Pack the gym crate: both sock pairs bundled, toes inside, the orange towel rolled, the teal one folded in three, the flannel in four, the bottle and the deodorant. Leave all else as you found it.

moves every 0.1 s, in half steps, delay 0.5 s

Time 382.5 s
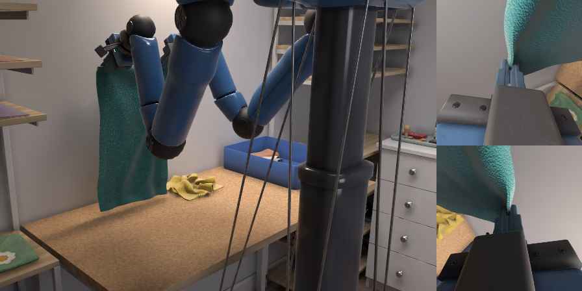C515 R452535637442553562463415538004e524573583 L413535600441553561537585462004e468574531

hold
hold
hold
R490498510 L490498510
R476496524 L476498522
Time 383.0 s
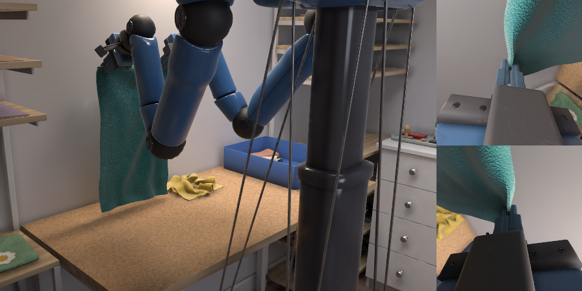C515 R452535637442553562463415538004e524573583 L413535600441553561537585462004e468574531

R464498536500498500500 L463498534
R458498544 L457498542501500498500
R460498542 L460498542
R466502534 L467502533
R481518521 L481518518
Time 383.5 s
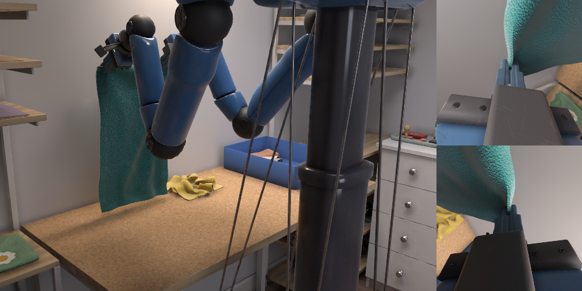C515 R451535638442553562463415538004e524572584 L413535601441553561537585462004e467574532

R496534505500500500500 L498534503500500500500
R516544482500498497500 L515542484498500499500
R530542468498498496500 L530540468498500496500
R538536461495500496500 L538538461497500495500
R538534461494500495500 L538536461494500495500
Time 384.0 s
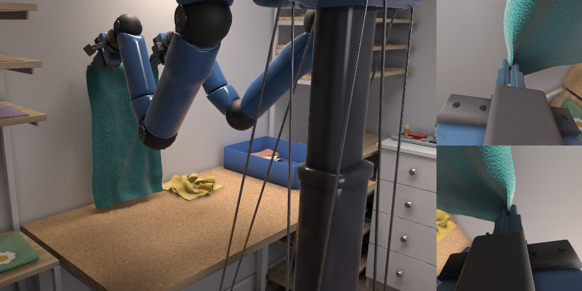C515 R441536649441553561463416539004e519567589 L402536611442554561537584461004e462569536

R535536461495500493500 L537536463494500495500
R534538463495500493500 L534538463495500493500
R536540464493500492500 L533540465493498492500
R534542466493500492500 L534542466493498492500
R531542466493500492500 L534542466493500492500
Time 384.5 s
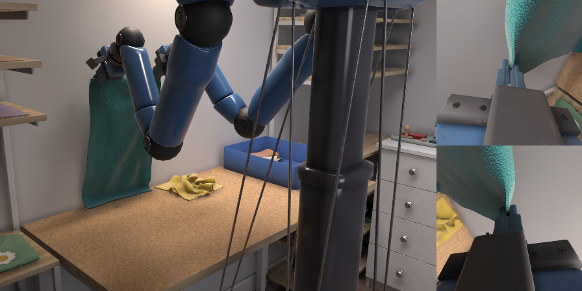C515 R445546644442556559461417540004e526573585 L407546607443556560539583460004e467575529

R533542465493500492500 L533542465493500492500
R533542465492500494500 L531542466492500494500
R533544467492500494500 L533544467492500494500
R533544467493500492500 L533544467493500492500
R531544466493500492500 L531542466493500492500
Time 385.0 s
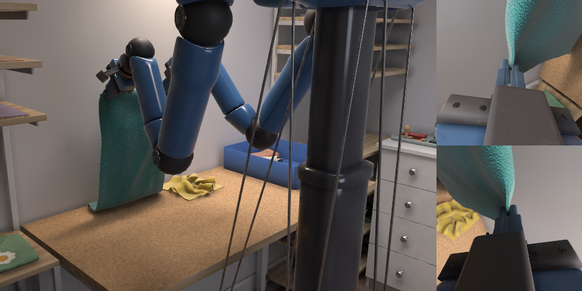C515 R455557634446562556457422545004e535580578 L416557597446562556544578455004e474581520

R531544466493500492500 L531544466493500492500
R533542467492500494500 L534544466492500494500
R531542466492500494500 L534544466492500494500
R531544466493500492500 L531542466493500492500
R533544467493500492500 L531542466493500492500
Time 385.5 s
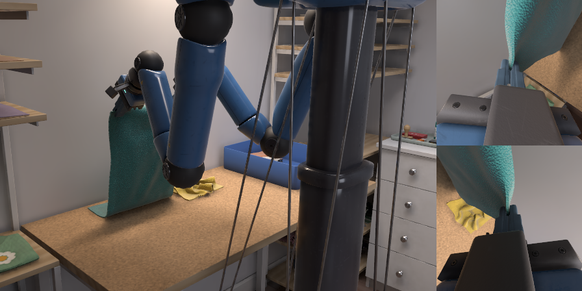C515 R464569625450569552452427549004e546585572 L425569588450569552548572451004e481586509

R533544467492500494500 L531544466492500494500
R531544466492500494500 L533544467492500494500
R531542466492500491500 L533544467493500492500
R531542466492500491500 L531544466492500491500
R531544466491500493500 L531544466492500491500
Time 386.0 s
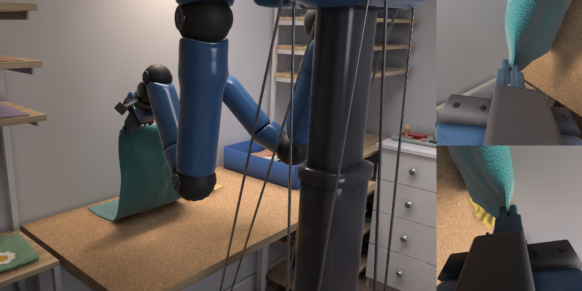C515 R473581616454575548448434554004e557588566 L434581578454575548552566446004e488589496

R533546467491500493500 L531544466492500491500
R533546467492498491500 L533544467491500493500
R533544465492498491500 L533544467491500493500
R531544466491500493500 L531546466492500491500
R531544466491500493500 L531546466492500491500
